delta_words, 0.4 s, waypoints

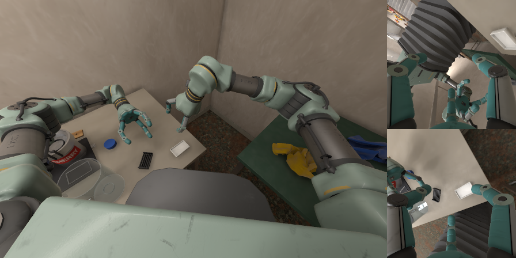R -60 413 354, -40 91 13, 82 42 -40, 87, tips 0 -52 146, 45 26 146, -45 26 146. L -212 448 302, 63 26 -73, 15 88 44, 102, tips 0 55 152, 53 -30 147, -53 -30 147. Base. Camera 1444, 0 81 59, 100 0 0

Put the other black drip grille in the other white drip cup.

R left 14 up 39 away 9 tipaway 5 ccw 5 tipleft 5t500500500i500500500m500500500 L left 4 down 14 near 14 tipaway 9 cw 9 tipleft 3 close 11t500478499i502499499m498498499 B500500500
